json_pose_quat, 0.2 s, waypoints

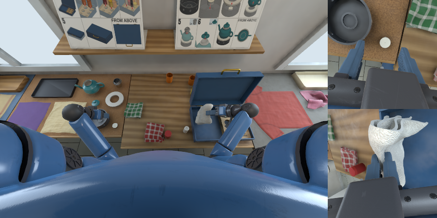R 414 -287 159, 28 58 -77, 9 -81 -58, 9. L 382 381 185, 34 0 -94, 0 -100 0, 61. Base. Head 0 63. Camera 93 0 846, 45 0 -89, 0 -100 0
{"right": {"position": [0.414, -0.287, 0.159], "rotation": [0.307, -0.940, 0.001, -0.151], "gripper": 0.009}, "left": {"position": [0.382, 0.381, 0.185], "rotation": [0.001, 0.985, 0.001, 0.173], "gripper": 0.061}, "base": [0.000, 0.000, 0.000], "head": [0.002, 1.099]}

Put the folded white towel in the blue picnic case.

{"right": {"rotation": [0.309, -0.939, 0.000, -0.151], "gripper": 0.005}}
